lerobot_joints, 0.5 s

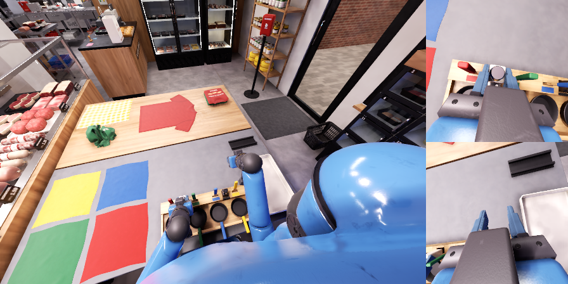R joints 9 -12 143 1 -93 -1, 438 -270 206, 61 -8 -79, -14 -99 0, 43. L joints -50 -21 129 -27 -76 41, 367 28 108, 66 -10 -74, -14 -99 0, 33. Torso joints 699. Base. Camera 102 -28 820, 60 -23 -77, -36 -93 0
{"right_j1.pos": 9.2, "right_j2.pos": -11.8, "right_j3.pos": 143.3, "right_j4.pos": 0.8, "right_j5.pos": -93.5, "right_j6.pos": -1.2, "right_grip.pos": 46, "left_j1.pos": -50.0, "left_j2.pos": -21.1, "left_j3.pos": 129.2, "left_j4.pos": -27.3, "left_j5.pos": -76.0, "left_j6.pos": 40.8, "left_grip.pos": 36, "t1.pos": 698.7, "forward.pos": 0.0, "left.pos": 0.0, "turn_left.pos": 0.0}

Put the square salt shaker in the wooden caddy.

{"right_j1.pos": 9.2, "right_j2.pos": -11.8, "right_j3.pos": 143.3, "right_j4.pos": 0.8, "right_j5.pos": -93.5, "right_j6.pos": -1.1, "right_grip.pos": 46, "left_j1.pos": -49.9, "left_j2.pos": -21.3, "left_j3.pos": 127.6, "left_j4.pos": -27.5, "left_j5.pos": -74.3, "left_j6.pos": 41.6, "left_grip.pos": 0, "t1.pos": 698.8, "forward.pos": 0.1, "left.pos": 0.0, "turn_left.pos": 0.0}
